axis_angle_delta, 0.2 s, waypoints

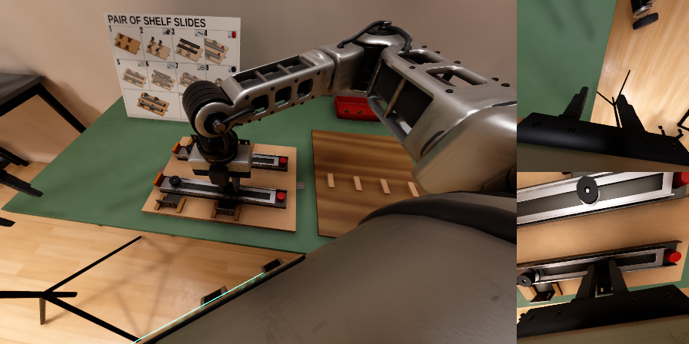R 328 -57 36, 0 0 -100, -48 -88 0, 23. L 434 339 77, 0 0 -100, -84 54 0, 52. Base. Head -25 54. Camera 106 -31 392, 53 -24 -81, -42 -91 0

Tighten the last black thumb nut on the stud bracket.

right position: 0.0 0.0 0.1; rotation: 0.00 0.00 -1.00 28.0; gripper: 1.3
left position: 0.0 0.0 0.0; rotation: -0.44 -0.42 0.79 0.5
base: -0.1 0.0 0.0
head: 1.0 -0.8
